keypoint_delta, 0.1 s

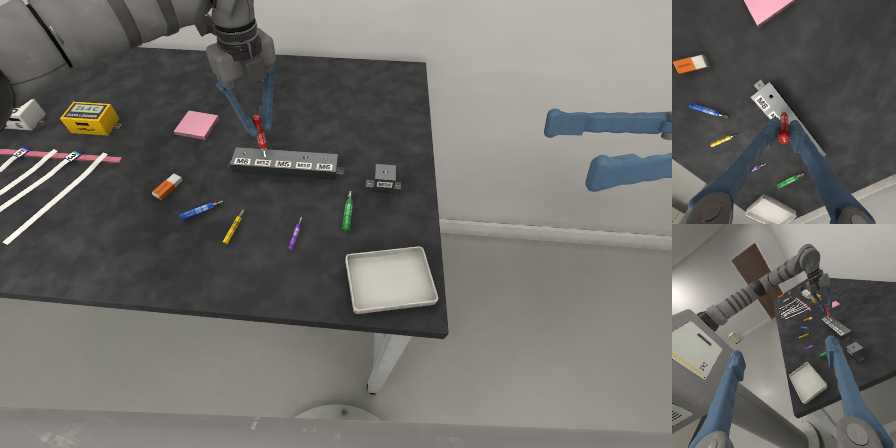R 260 270 288, -97 19 12, 18 35 92, 124. L -150 459 545, 0 100 0, 79 0 61, 12. Camera 565, 0 83 56, 100 0 0

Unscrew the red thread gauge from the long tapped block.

R500500500 L501499500477500500521500500
